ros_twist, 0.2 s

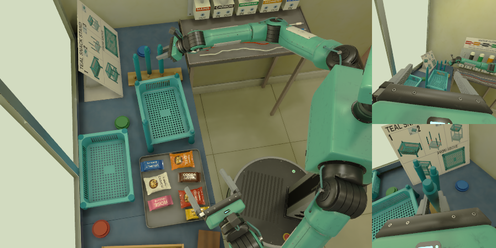R 809 -326 186, 79 11 -61, 14 -99 0, 23. L 476 313 501, 68 -73 -7, -73 -67 -8, 110. Base. Camera 498 582 1433, 8 -42 -90, -97 -24 3

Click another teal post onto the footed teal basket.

right_twist: {linear: {x: -0.003, y: 0.009, z: 0.195}, angular: {x: 0.00, y: 0.00, z: 0.04}}
right_gripper: {position: 0.000}
left_twist: {linear: {x: 0.000, y: 0.000, z: 0.000}, angular: {x: 0.00, y: 0.00, z: 0.00}}
left_gripper: {position: 0.110}
cmd_vel: {linear: {x: 0.000, y: 0.000}, angular: {z: 0.00}}
